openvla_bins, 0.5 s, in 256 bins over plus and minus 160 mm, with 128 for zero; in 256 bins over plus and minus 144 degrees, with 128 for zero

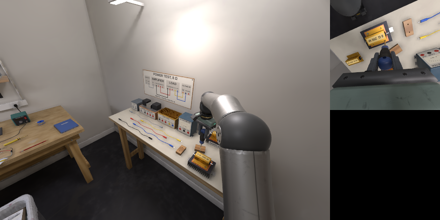R 220 142 717, 2 88 48, -57 -39 73, 31. Base. Camera 684, 0 -88 -47

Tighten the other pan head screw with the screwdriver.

128 127 129 128 172 151 50 128 128 128
